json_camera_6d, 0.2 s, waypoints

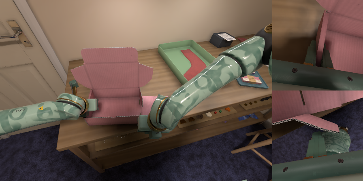R 45 165 501, -17 52 84, 99 8 15, 0. L -214 64 589, -3 6 100, 100 -4 3, 9. Base. Head -11 48. Camera 1318, 0 -67 -75
{"right": {"position": [0.045, 0.165, 0.501], "rotation": [-0.010, -0.852, 0.523, 0.986, 0.080, 0.149], "gripper": 0.000}, "left": {"position": [-0.214, 0.064, 0.589], "rotation": [-0.041, -0.997, 0.058, 0.999, -0.040, 0.030], "gripper": 0.009}, "base": [0.000, 0.000, 0.000], "head": [-0.193, 0.845]}

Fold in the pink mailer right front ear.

{"right": {"position": [0.051, 0.159, 0.507], "rotation": [-0.007, -0.857, 0.515, 0.986, 0.081, 0.148], "gripper": 0.000}, "left": {"position": [-0.214, 0.071, 0.597], "rotation": [-0.038, -0.997, 0.063, 0.999, -0.036, 0.035], "gripper": 0.000}, "base": [0.000, 0.000, 0.000], "head": [-0.193, 0.845]}
